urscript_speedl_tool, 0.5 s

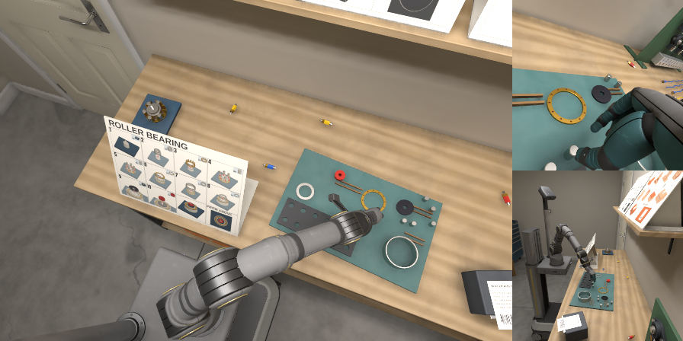R 257 911 209, -4 98 17, 97 0 22, 14, tips 12 21 105, 12 58 106, 5 37 62. Base. Camera 1871, -5 93 36, 100 5 0

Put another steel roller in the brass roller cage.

speedl(in_tool([-0.003, 0.000, 0.002, 0.00, 0.00, 0.00]), a=5)
rq_move(213)
set_thumb([0.000, 0.000, 0.000])
set_index([0.000, 0.000, 0.000])
set_middle([0.000, 0.000, 0.000])
set_base([0.000, 0.000, 0.000])
